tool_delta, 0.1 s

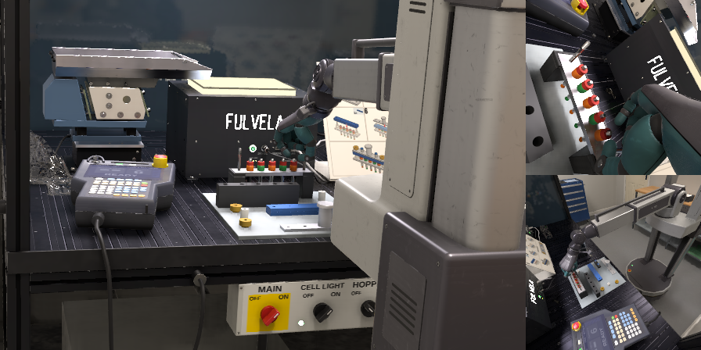R 99 420 1892, 15 98 15, -72 1 69, 9, tips 18 28 104, 18 68 105, 7 36 86, -9 31 78, -18 32 70. Base. Camera 509, 1 23 97, 100 -6 0

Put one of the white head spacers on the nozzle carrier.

R495499476500500500499t500500500i500500500m499500500r500500500l500500501
